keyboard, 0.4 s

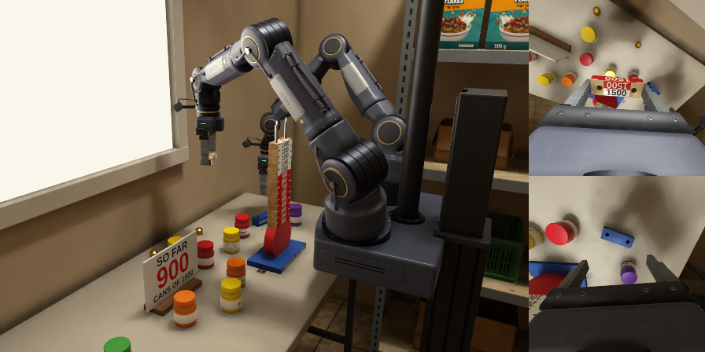R 23 483 1425, 0 100 0, 32 0 95, 107. L -161 325 1236, 0 100 0, 9 0 100, 89. Base. Camera 626, 0 30 95, 100 -1 0

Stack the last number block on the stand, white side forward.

R> a13 f40 w8 e21 L> d69 r91 s19 e11 x5
